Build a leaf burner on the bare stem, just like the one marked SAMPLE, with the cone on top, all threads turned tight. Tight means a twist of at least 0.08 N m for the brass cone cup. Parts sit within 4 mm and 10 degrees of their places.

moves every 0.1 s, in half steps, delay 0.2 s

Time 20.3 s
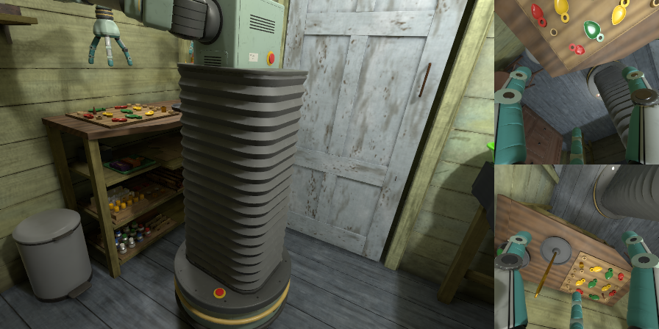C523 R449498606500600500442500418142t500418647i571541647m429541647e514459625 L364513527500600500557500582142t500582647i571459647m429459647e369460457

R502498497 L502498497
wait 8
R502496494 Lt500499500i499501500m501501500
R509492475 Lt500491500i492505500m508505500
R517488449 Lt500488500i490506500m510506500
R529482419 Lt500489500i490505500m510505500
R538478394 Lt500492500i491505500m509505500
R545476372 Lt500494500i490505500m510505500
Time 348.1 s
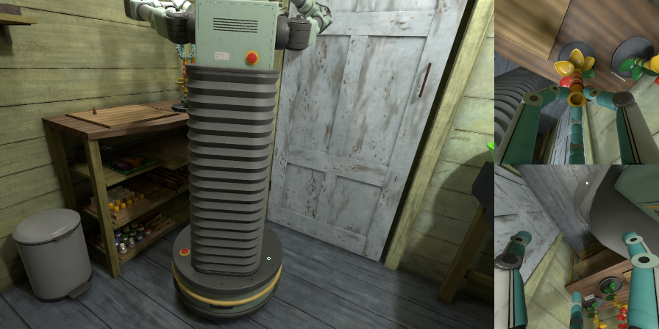C523 R527487563500600500400500505142t500418647i571541647m429541647e585454592 L415505638500600500453500588024t500520646i517490646m483491646e374456581

L504496498500640500500
L502496497500638500500
L502496497500638500500
L502496497500638500500
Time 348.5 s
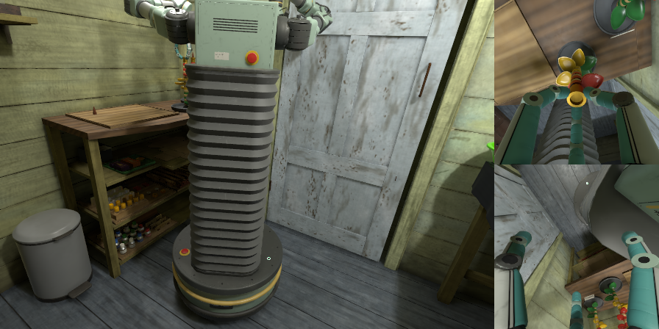C523 R527487563500600500400500505142t500418647i571541647m429541647e585454592 L415505638500600500548500588024t500520646i517490646m483490646e374453580

L502496497500638500500
L502496497500638500500
L502496497500638500500
L502496497500638500500
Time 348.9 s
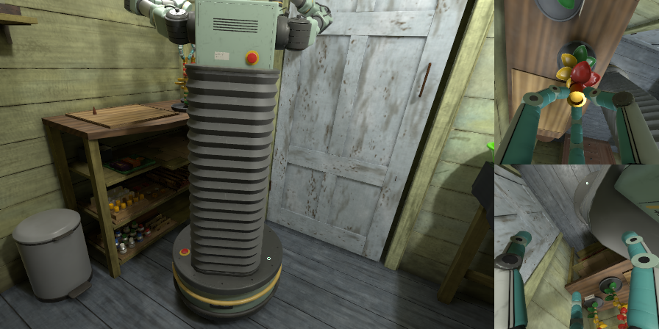C523 R527487563500600500400500505142t500418647i571541647m429541647e585454592 L415505638500600500596500529024t500520645i517490646m483490646e375450580

L502496497500638500500
L502496497500640500500
L502496497500640500500
L502496497500612500500
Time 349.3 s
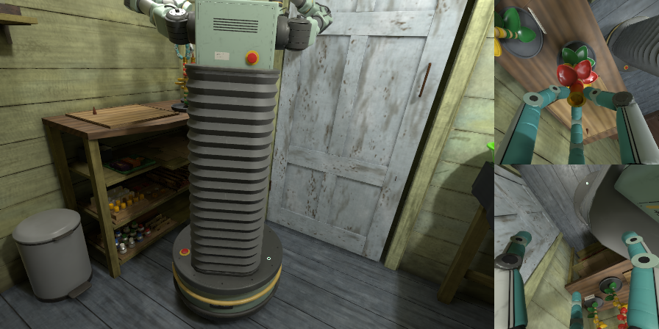C523 R527487563500600500400500505142t500418647i571541647m429541647e585454592 L415505638500600500577500436024t500520645i517490646m483490646e375448579

L502496497500564500500
hold
Lt500492496i490508494m513505494
hold
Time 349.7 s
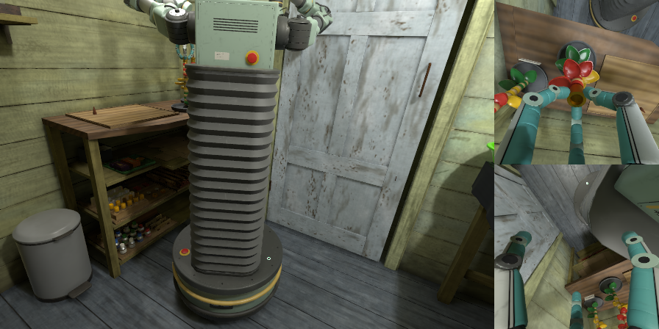C523 R527487563500600500400500505142t500418647i571541647m429541647e585454592 L415505638500600500516500401024t500520645i517490646m483490646e375446579

hold
hold
hold
L505496496
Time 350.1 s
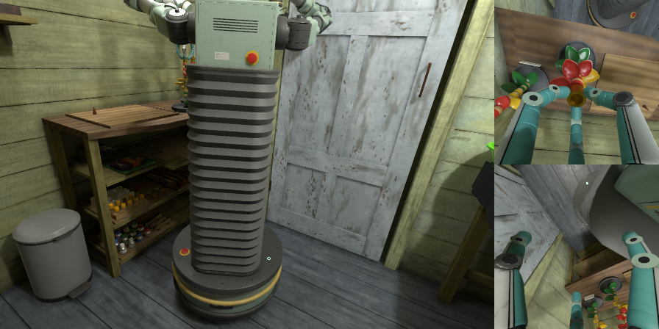C523 R527487563500600500400500505142t500418647i571541647m429541647e585454592 L415505638500600500514500401024t500520645i518490646m483489646e375446579

Li488506494
hold
Lt500489496i487507494m515507493
Lt500491497i489507495m513507494
Lt500490496i487508494m515508493
Lt500492497i489506495m512507495
Lt500497498i496502498m504502498
L502496497500490500500t500501500i501500500m499500500
L502496497500450500500t500502500i502499500m499499500
L502496497501406498500t500503500i503499500m498499500
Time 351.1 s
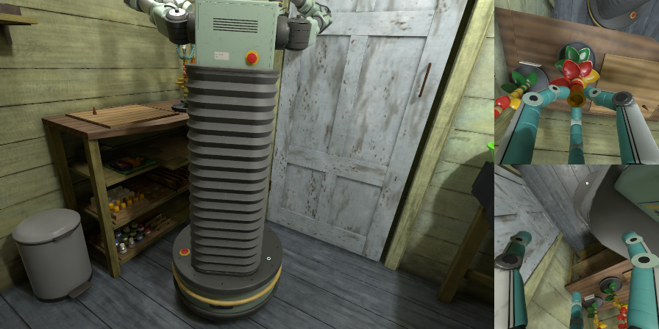C523 R527487563500600500400500505142t500418647i571541647m429541647e585454592 L415505638500600500515500401026t500520646i518489646m482488646e376446579

L502496497501376498500
L501498496500366500500m499500499
L499498497500364500500
L501498498500362500500t500501500i501499500m499499500
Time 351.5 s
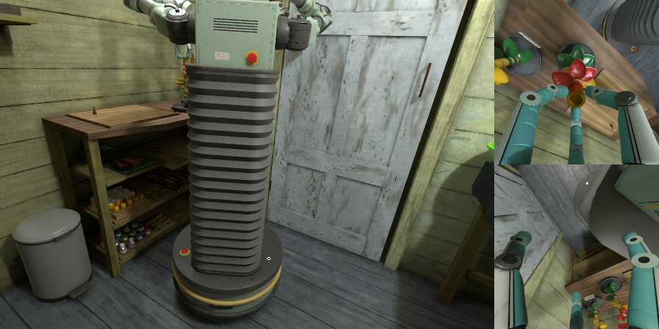C523 R527487563500600500400500505142t500418647i571541647m429541647e585454592 L415505637500600500567500426032t500524646i520488646m479487647e375447579

L501496498500362500500t500502500m498500500
L502498497500362500500t500502501i502499501
L502496497500362500500
L502498497500362500500
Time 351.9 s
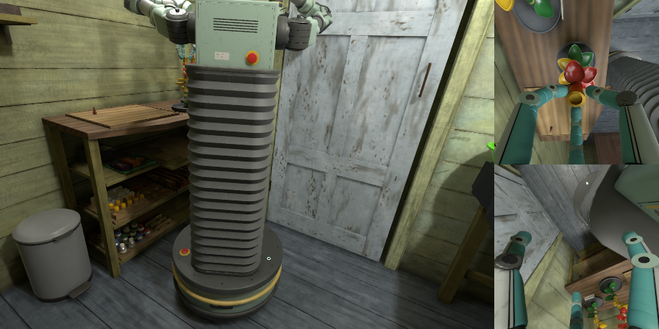C523 R527487563500600500400500505142t500418647i571541647m429541647e585454592 L415505638500600500600500504034t500525646i521488646m478487646e375450579

L501498498500362500500
L501496498500362500500
L502496497500362500500
L502496497500362500500
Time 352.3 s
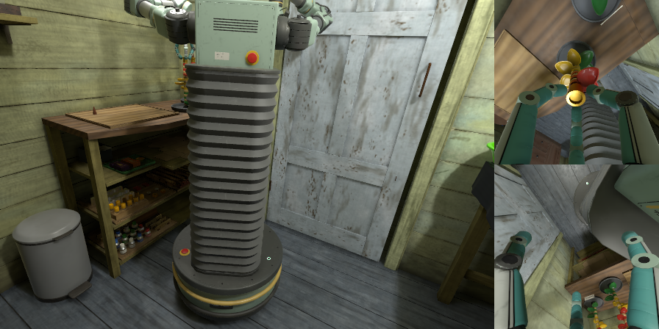C523 R527487563500600500400500505142t500418647i571541647m429541647e585454592 L415505638500600500568500573036t500526647i523487647m478487646e374452580

L502498497500362500500
L502498497500362500500
L501498498500362500500
L501498498500362500500
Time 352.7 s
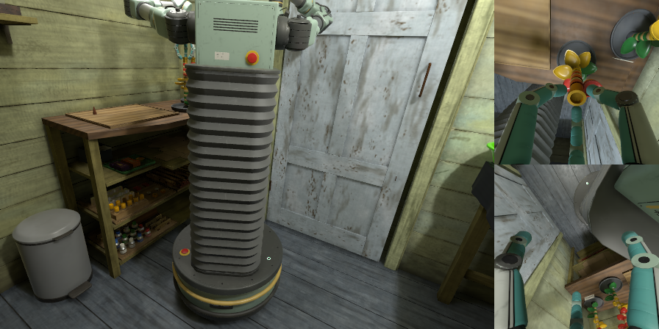C523 R527487563500600500400500505142t500418647i571541647m429541647e585454592 L415505637500600500476500597036t500526647i523487647m478487646e374455581

L501496498500362500500
L502496497500362500500
L502496497500362500500
L502498497500370500500
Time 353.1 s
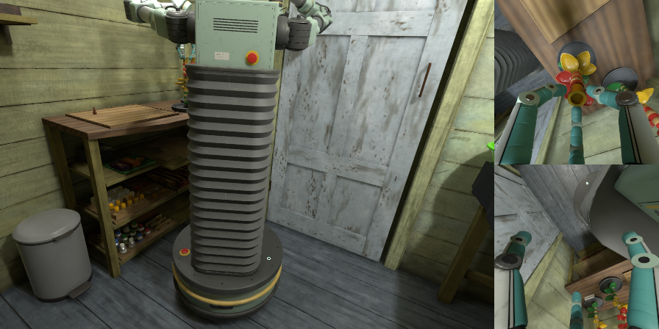C523 R527487563500600500400500505142t500418647i571541647m429541647e585454592 L415505638500600500410500543036t500526647i523487647m478487646e373458582

L502498497500412500500
L501498498500458500500
hold
hold
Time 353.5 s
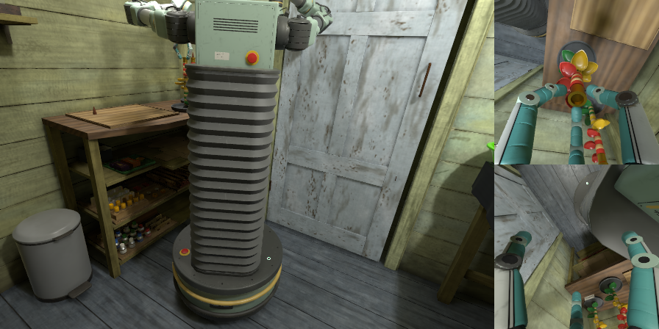C523 R527487563500600500400500505142t500418647i571541647m429541647e585454592 L415505638500600500403500477036t500526647i523487647m478487646e373462582

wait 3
L502496497t500495500i495503500m503502501
hold
Lt500495500i495503500m504502501
Lt500499500i496502500m505503500
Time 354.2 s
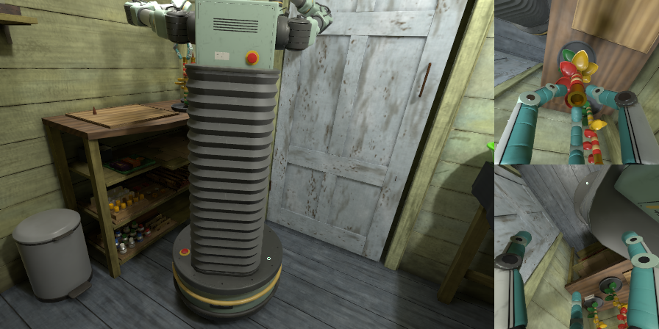C523 R527487563500600500400500505142t500418647i571541647m429541647e585454592 L415505638500600500404500473032t500524647i521488647m479488647e373462583

Lt500495498i495503497m505503497
Lt500490495i488507493m512507493
Lt500489495i487507493m513507493
hold
L502496497500526500500t500490496i488507494m512507494
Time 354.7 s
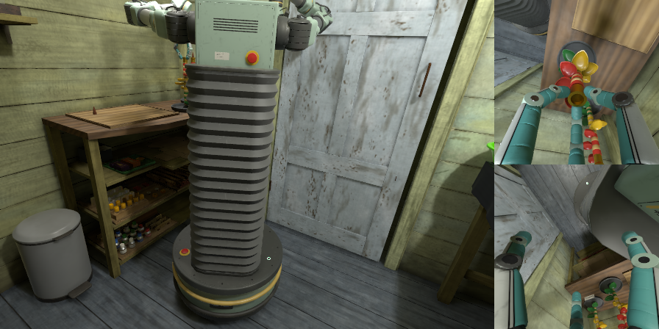C523 R527487563500600500400500505142t500418647i571541647m429541647e585454592 L415505638500600500404500473025t500521647i517490646m482489646e373462583

L502496497500574500500
L502496497500614500500
L502496497500632500500t500489495i487508493m513508493
L504496498500636500500t500488494i486509492m515509492
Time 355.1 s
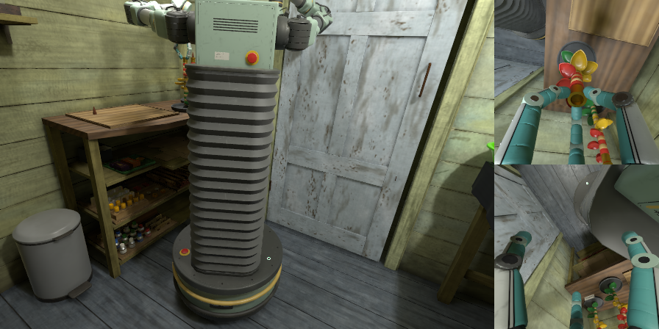C523 R527487563500600500400500505142t500418647i571541647m429541647e585454592 L415505637500600500402500482024t500521646i517490646m482490646e373461582

L504496498500638500500t500486494i484510491m517510491
L504496498500640500500i483510490
L504496498502640501500
L504496498502638501500t500485493
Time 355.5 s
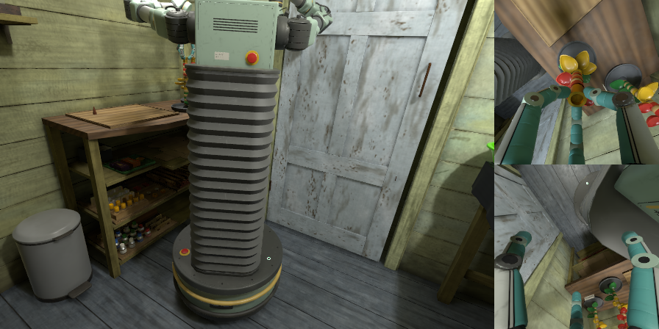C523 R527487563500600500400500505142t500418647i571541647m429541647e585454592 L415505637500600500427500569024t500520646i517491646m483490646e373457581

L504496498500638500500
L504496498500638500500
L504496498500638500500
L505496496500638500500
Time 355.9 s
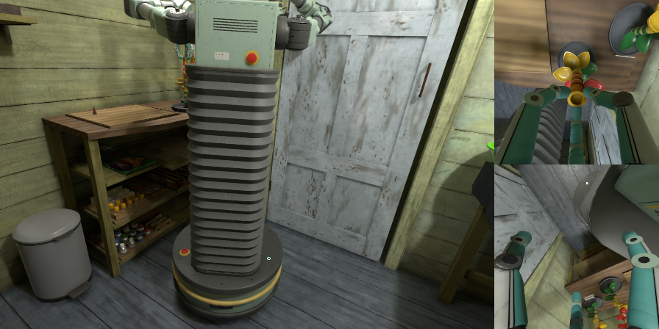C523 R527487563500600500400500505142t500418647i571541647m429541647e585454592 L415505638500600500496500600024t500520646i517491646m483490646e374454581

L505496496500638500500
L505496496500638500500
L503496495500638500500
L503496495500638500500
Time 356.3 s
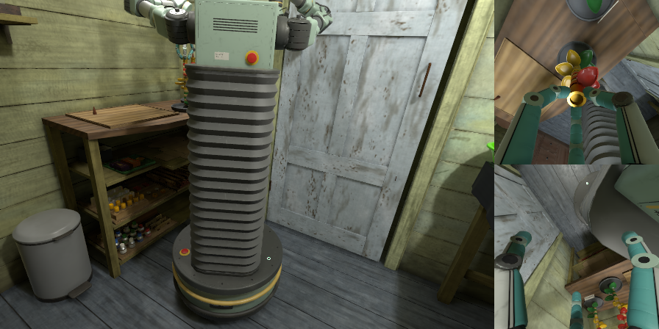C523 R527487563500600500400500505142t500418647i571541647m429541647e585454592 L415505638500600500582500558024t500520646i517491646m483489646e374451580

L503496495500638500500
L503496495500638500500
L503496495500638500500t500487494i482511490m515512491
L503496495500638500500
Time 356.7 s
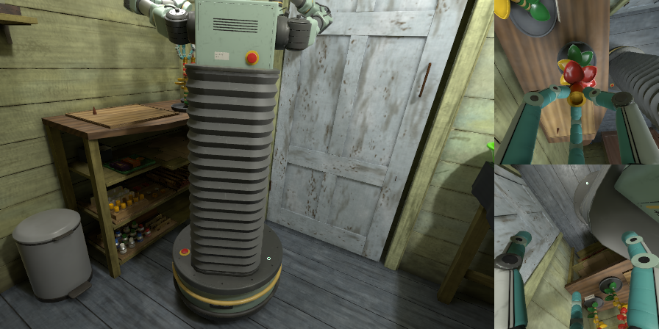C523 R527487563500600500400500505142t500418647i571541647m429541647e585454592 L415505638500600500599500484024t500520646i517491646m483489646e375449579

L503496495500638500500
L503496495499612502500
L503496495499566502500
hold
